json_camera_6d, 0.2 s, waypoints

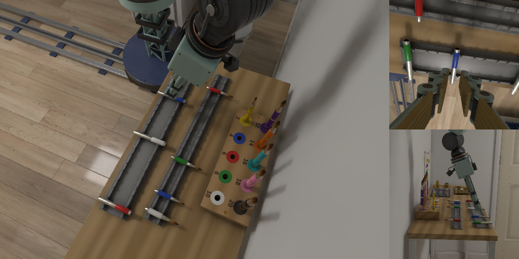R -57 -117 647, -35 22 91, -39 85 -36, 21. Camera 1427, -1 -39 -92
{"arm": {"position": [-0.057, -0.117, 0.647], "rotation": [0.855, 0.475, 0.209, -0.386, 0.851, -0.357], "gripper": 0.021}}

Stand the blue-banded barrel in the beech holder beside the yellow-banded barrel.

{"arm": {"position": [-0.057, -0.116, 0.651], "rotation": [0.840, 0.485, 0.245, -0.383, 0.849, -0.364], "gripper": 0.021}}
